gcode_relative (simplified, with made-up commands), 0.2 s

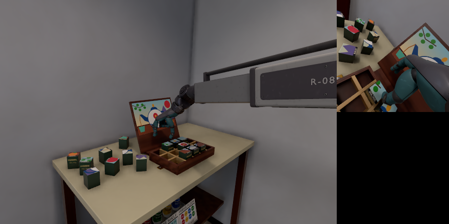R 831 118 92, 0 0 -100, 69 72 0, 64, tips 15 8 122, 24 87 123, 6 87 123, -8 31 78, -19 32 70. Base. Camera 58 418 390, 90 -38 -22, -38 -93 4

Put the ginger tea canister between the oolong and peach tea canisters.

G91 G1 X-6.1 Y37.4 Z1.4 A0.1 B-0.1 C8.3 S64.6
